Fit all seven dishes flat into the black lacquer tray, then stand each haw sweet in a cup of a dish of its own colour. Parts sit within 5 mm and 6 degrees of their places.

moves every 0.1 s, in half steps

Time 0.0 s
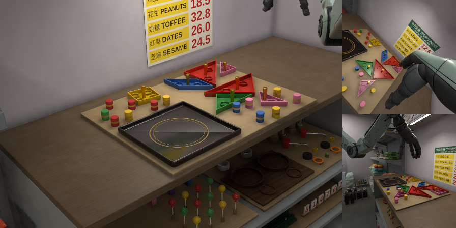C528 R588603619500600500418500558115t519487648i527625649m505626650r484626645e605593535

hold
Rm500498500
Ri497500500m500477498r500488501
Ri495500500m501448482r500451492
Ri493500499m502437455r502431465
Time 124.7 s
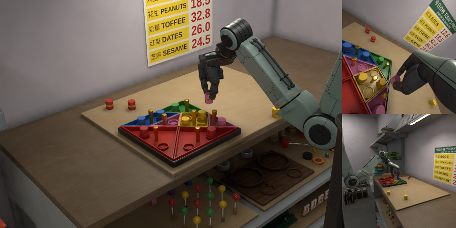C528 R523656577499600504463496593010t519536649i521577650m508553580r486550571e594651507

R402504467
R402508467
R408518468
R419528472
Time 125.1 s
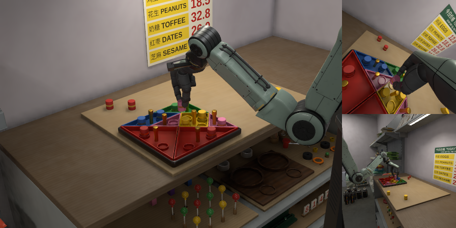C528 R499659569499600504462496593010t519536649i521577650m508553580r486550571e582648508

R450534483
R481534494
R498522499
hold
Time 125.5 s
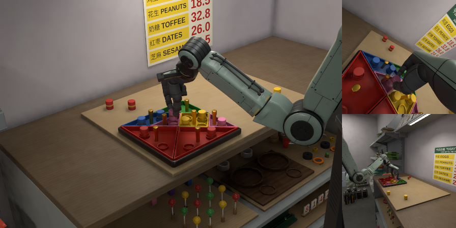C528 R494665567499600504462496592010t519536649i521577650m508553580r486550571e580648507

hold
R500500500
hold
hold
R501502498
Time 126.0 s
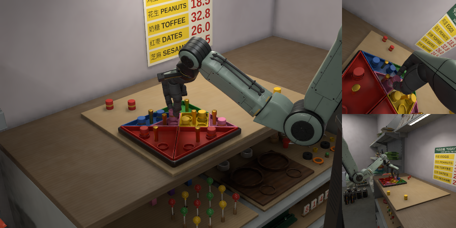C528 R494665567498600504462496592010t519536649i521577650m508553580r486550571e581648507

R501508498
R500512500
R500514500
R502514501
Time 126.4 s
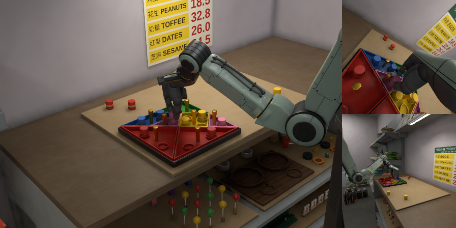C528 R494668567499600504462496592010t519536649i521577650m508553580r486550571e582648507

R502514501t501504500i500495499
R500508500t500501500i500498500
R500504500t500500499i500501500
Rt500500499
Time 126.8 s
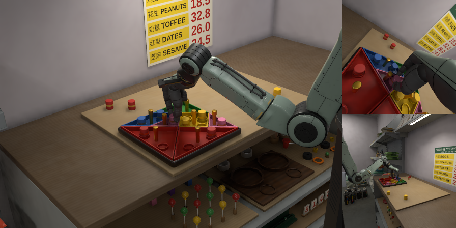C528 R494670567498600504462495592011t519535649i521577651m508553580r486550571e582648506

Rt500499500i500501500
Ri500501500
Rt500497500i500503500
Rt500497500i499504500
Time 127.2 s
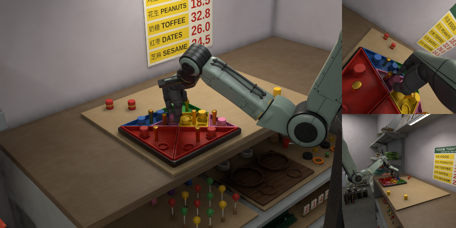C528 R494670567498600504462496592015t519533649i521580651m508553580r486550571e583648506

Rm500500503r500499503
R500498500i499500499m500501504r500499505
R500486500t501497500i500502499m500501505r501499506
R495474504500498500500m500501504r501499505
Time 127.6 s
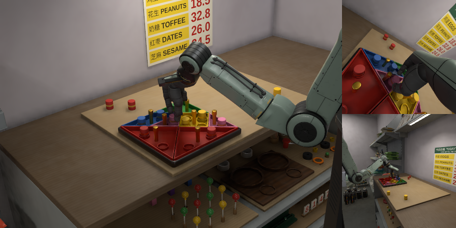C528 R494668567498600504462496592019t519530649i520583650m508553585r487549577e582648507

R475470523500490500500t500498500
R456472541500482500500m500500503
R439482555500476500500
R430490566500472500500
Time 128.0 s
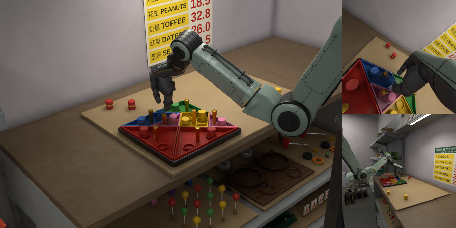C528 R483663577498600504449496586021t519529649i520584650m508553588r487548579e574644513

R426496568500470500500m500499502
R427498567501470503500
R429500568501472503500
R429502568501472503500
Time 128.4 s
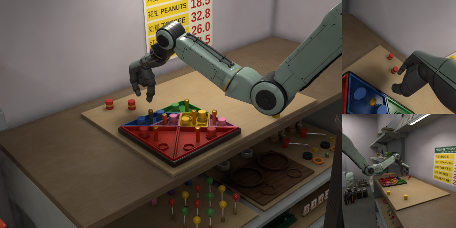C528 R467663592498600503431497572021t519529649i520584650m508552590r487548579e562635525

R435508562501472503500
R445514552501476503500
R466520531501486503500
R487524511
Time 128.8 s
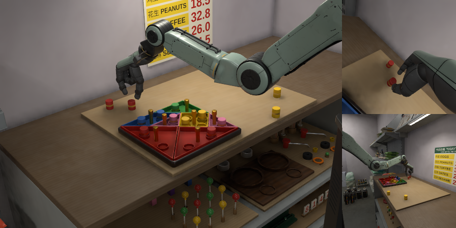C528 R457666601498600502421497562021t519529649i520584650m508552590r487548579e554624535

R497516501
hold
hold
R500502500
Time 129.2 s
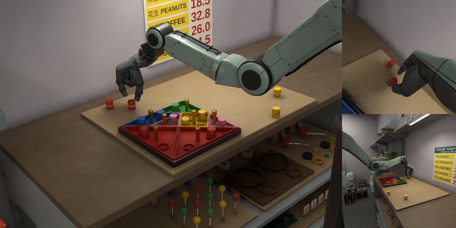C528 R457668602497600503421496562021t519529649i520584650m508552590r487548579e554625535

R500502500t500502500
R501512498t500505500i500496500
R501522498
R500522500t500504500i500496500
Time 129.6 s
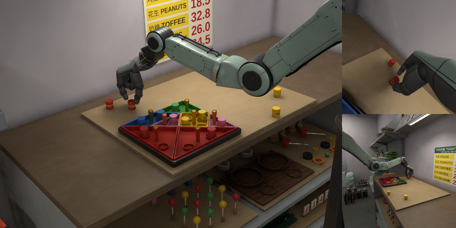C528 R457670601497600503421496562015t520533649i520582650m508552590r487548579e555625535

R500516500t500504500i500496500
R500508500t500504500i500496500
Rt500504500i501496500
Rt500500499i500499500
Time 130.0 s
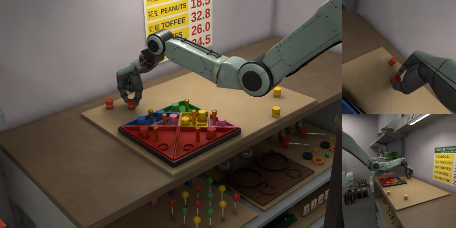C528 R457672601497600503421496562010t520536649i521578650m508552590r487548579e555625535

Rt500503499i500496499m500500498r500500499
Rt500504499i500496499m500500496r500500497
Rt500505499r500500496
R500498500m500500496r500500496
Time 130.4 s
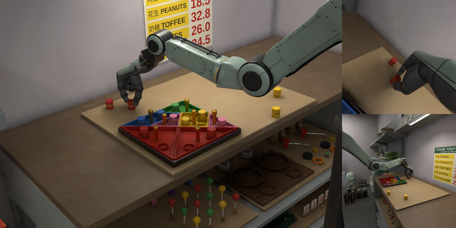C528 R457673602497600503421496562010t519536648i521578650m508552586r487548576e555625535

R501484498i501496499m500500496r500500497
R506468494500498500500m500500496r500501497
R516450477500494500500m500500497
R530438455500488500500
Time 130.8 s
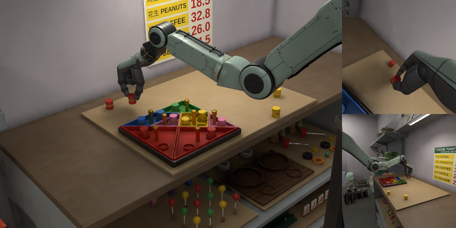C528 R458666599496600503420495560010t519536648i521577650m508552582r487549573e556627534

R546446436500484500500t501505499i500496499m500501499r499501499
R554464422498480499500
R557480417498480499500
R558490415498478499500
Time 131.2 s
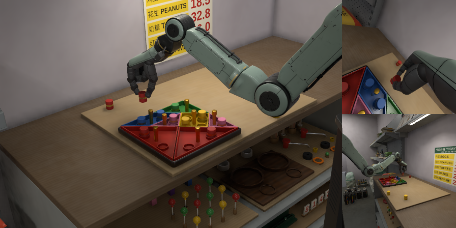C528 R471657581495600503412494547010t520537648i521577650m508553580r486550572e565636526

R559498414499478497500
R559500414499478497500
R559500414497478498500
R559502414497478498500
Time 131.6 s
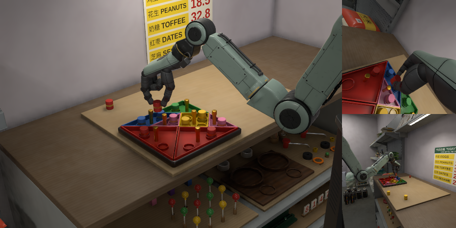C528 R484656562495600503405494532010t520537648i521577650m508553580r486550572e577644517

R560504415498478499500
R560504415498478499500
R559506414498478496500
R558512415498480496500
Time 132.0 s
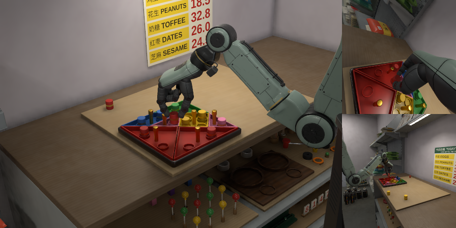C528 R496657543495600502401495516010t520537648i521577650m508553580r486550572e589650507

R555522421498480499500
R548530428498482499500
R531534453498488499500
R514534480
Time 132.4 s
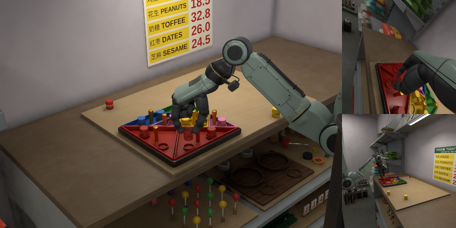C528 R505663531495600501400495506010t520537648i521577650m508553580r486550572e602653499

R503520495498498499500
R500506500
R500500500498500499500
hold
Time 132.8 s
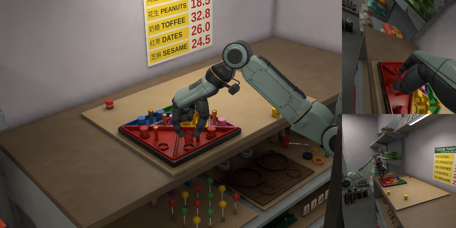C528 R505665530496600500400496505010t520537648i521577650m508553580r486550572e603653498

hold
hold
R500504500
R500510500
R501514498
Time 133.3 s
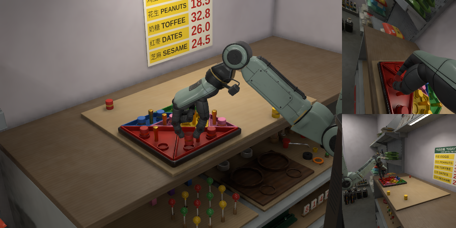C528 R505666530496600500400496505010t520537648i521577650m508553580r486550572e604653498

R501516498
R502516501
R499512502t501503499i501497499
R500508500t500501500i500499500
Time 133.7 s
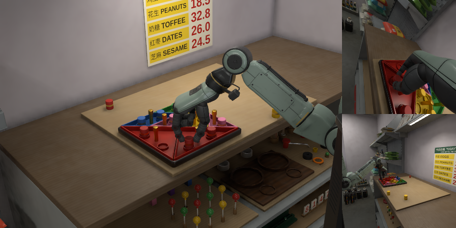C528 R505670530496600500400496505010t520537648i521578650m508553580r486550572e605653497

R500506500t500499500i499500500
Ri500501500
Rt500499500i500501500
Rt500499500i500501500
Rt500498500i500502500
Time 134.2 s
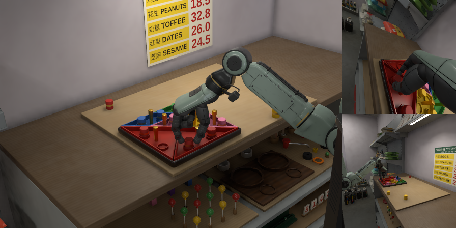C528 R505670530496600500400496505013t520535648i521579650m508553581r486550572e606653497

R501496498t500499500i500501500
R503484499t500495500i499504500m500500503r500499503
R505472503t500495500i499503500m500501504r500499505
R528466520500506500500m500501504r500499506
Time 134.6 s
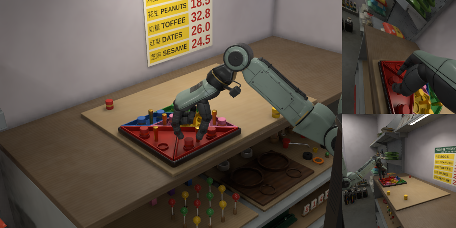C528 R507666531495600500400495505020t520530649i520583650m508554584r486549576e605653497

R553466537500514500500m500500503
R571476550500518500500t500499500m499500503r501499503
R581486556500520500500
R586494559501522498500m500500502r500500501
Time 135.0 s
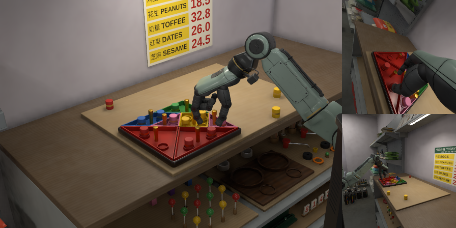C528 R523661542495600501402495519021t519529648i520584650m508554587r487548579e610654495

R585498558501520498500
R584500559501520498500m500500502
R585502560501522498500m500499502
R586502559499522497500
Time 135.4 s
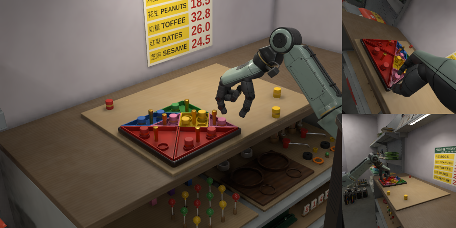C528 R542661554495600501406495535021t519529648i520584650m508553589r486548580e615654490

R585502558501520498500
R585502560502520497500
R585502560500522496500
R584504559501522498500
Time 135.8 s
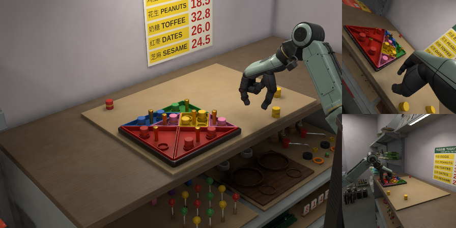C528 R560661567495600502413495549020t519529648i520584650m508552589r486548580e614654488

R585508558501520498500
R579512555501520498500
R569518549501518498500
R542526531500510496500
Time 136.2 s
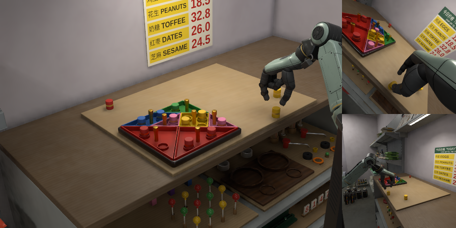C528 R576664578495600503420495560020t519529648i520584650m508552589r486548580e612654489

R518528513500504496500
R505518503501502498500
R500506500
hold
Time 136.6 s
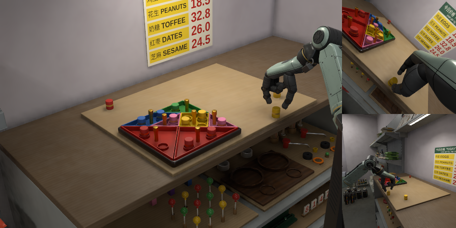C528 R577668579496600503421495561020t519529648i520584650m508552589r486548580e612654488

hold
R500512500t500501500i500498500
R500522500t500505500i501495500
R500522500
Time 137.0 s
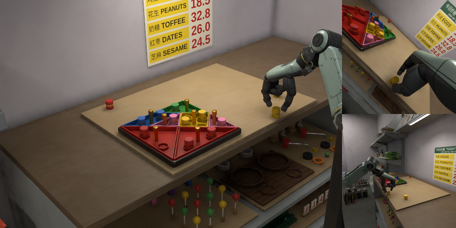C528 R577671579497600503421496561016t519532649i520581650m508552589r486548580e613653487

R500516500t500504500i500495500
R500508500t500504500i500495500
Ri500495500
Rt500499500i500499500
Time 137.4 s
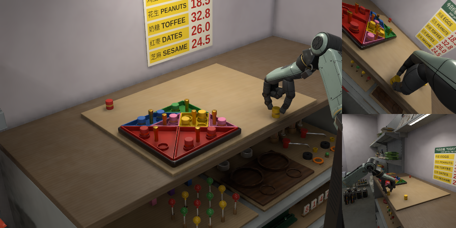C528 R577672579496600503421496561011t520535649i521577650m508552589r486548580e613653486

R500500500t500503499i500496499m500500499r500500499
Rt501504499i501495499m500500496r500500496
Rt501506499i501495499
R500498500i501495499m500500496r500500496
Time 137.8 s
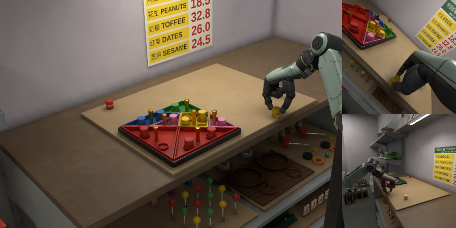C528 R577672579497600503421496561010t520535648i521575650m508553586r486549576e613653486

R498484499t500506499m500500496r500500497
R494464499m500500496r500501497
R474444492500496500500t500505499m500500497
R449432485500492500500
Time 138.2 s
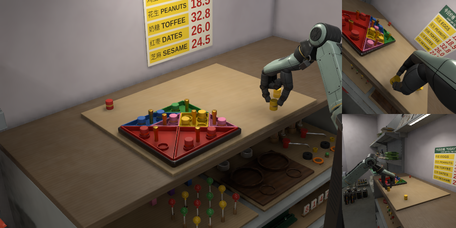C528 R573663578497600503420495559010t519535649i521576650m508553581r486549572e613654489

R425440478500488500500m500500499r500501499
R407458472500484500500
R401476469499482502500
R398486469499484502500
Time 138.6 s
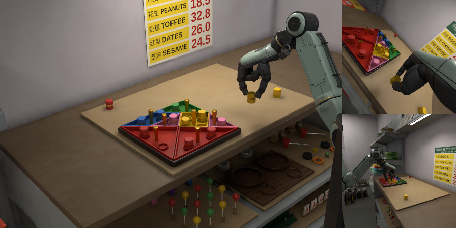C528 R556655573497600503414496551010t519535649i521576650m508553581r486550572e610654498

R396494468499484502500
R396500468499482502500
R396506468499482502500
R398512469499484502500
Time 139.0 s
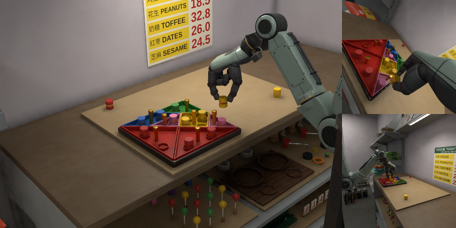C528 R530655565497600502408496538010t519535649i521576650m508553581r486550572e604653504

R406528471499484502500
R419540477501486503500
R452544484500492504500
R482540495
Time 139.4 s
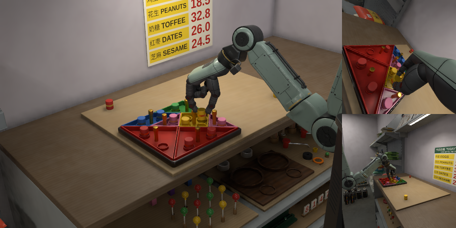C528 R515663560496600502405496531010t519535649i521576650m508553581r486550572e600652505

R498524499
R502508501
R502502501500500500500
hold
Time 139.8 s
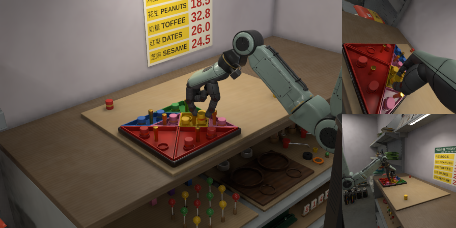C528 R515665560496600502405496531010t519535649i521576650m508553581r486550572e602653504

Rt501505499m500500499r500500499
R500498500
hold
R500504500
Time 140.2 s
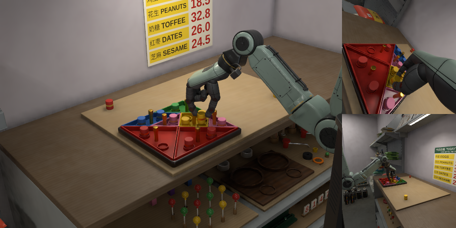C528 R515665560496600502405496531010t520535649i521576650m508553580r486550571e601653504

R500508500
R500512500
R500516500
R501516498
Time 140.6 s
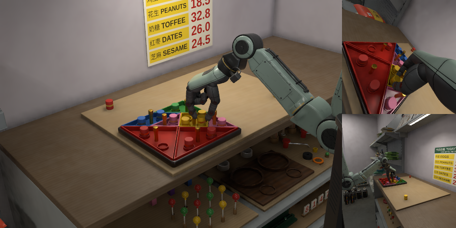C528 R515668560496600501405496531010t520535649i521576650m508553580r486550571e602653503

R501514498t501504499i500496499
R500508500t500501500i500499500
R500504500t500499500i500501500
R500502500
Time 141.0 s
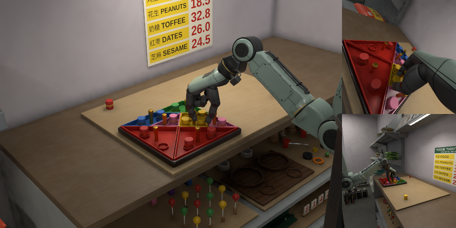C528 R515670560496600501405496531012t520534649i521577651m508553580r486550571e603653502

Rt500499500i500501500
Rt500499500i500501500
Rt500497500i500503500
Rt500496500i499504500
Rt500498500m500500503r500499504
R500498500t500501500i500501500m500501505r500499506
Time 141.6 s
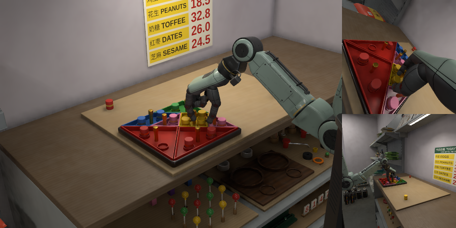C528 R515670560496600502405496531018t520530649i520581651m508553582r486550573e603653502

R500484500t500498500i500503499r500499506
R502468501m499501504r500499504
R505454503i499502500r500499503
R513448510500502500500m500500503
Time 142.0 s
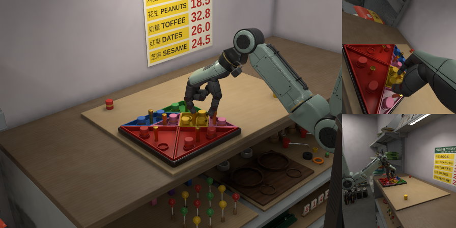C528 R516664561496600502405495531021t519529649i520584650m508554586r486548578e601653504

R536458530500506500500
R560478548498510499500m500500502
R574490561498514499500m500499502
R578494565500514500500
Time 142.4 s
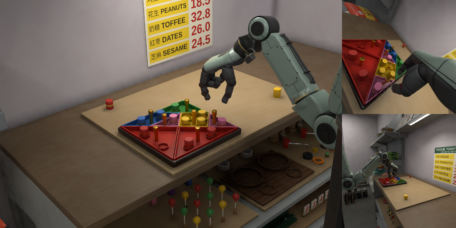C528 R530657572495600502408495539021t519528649i520584650m508553589r486548579e602652507

R581498564501514498500
R581500564501514498500
R578500565501514498500
R580500566501516498500
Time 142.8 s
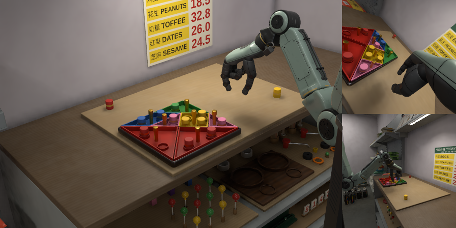C528 R545657584495600502412495547021t519528649i520584650m508552589r486548579e605652510

R580500566501516498500
R581500564501514498500
R579502563501514498500
R578504565501514498500
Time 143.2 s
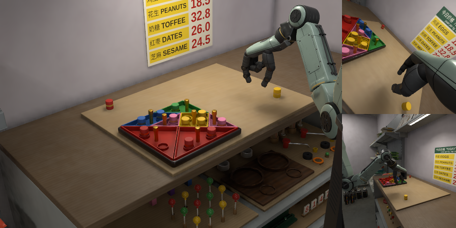C528 R563657599496600503418495557021t519528649i520584650m508552589r486548579e608651515

R579508563501514498500
R579512563501514498500
R572526560501514498500
R561538551501512498500
